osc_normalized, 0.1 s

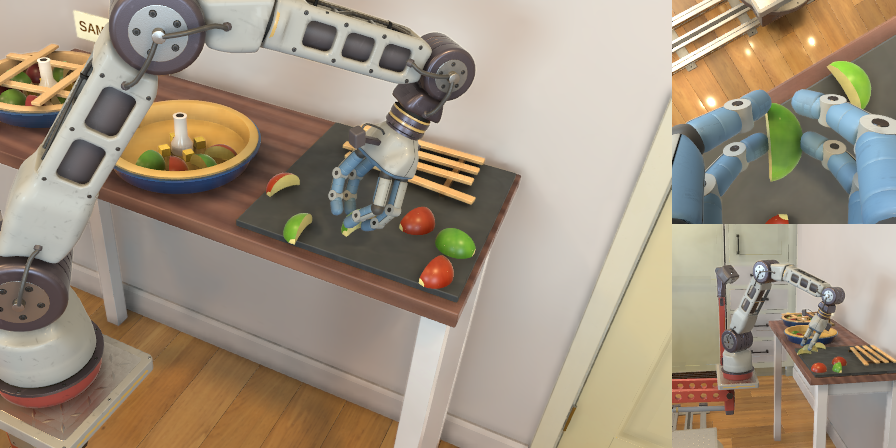R 603 -383 88, -33 30 -90, 49 86 10, 14, tips 19 -16 146, 18 14 145, -18 20 147, -18 -19 146. Base. Camera -177 -669 683, 75 30 -60, 42 -91 7

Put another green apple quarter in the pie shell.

[0.029, 0.060, 0.000, 0.000, 0.000, -0.014, 0.79, 0.000, 0.000, 0.000, 0.000, 0.000, 0.000, 0.000, 0.000, 0.000, 0.000, 0.000, 0.000, 0.000, 0.000, 0.000]
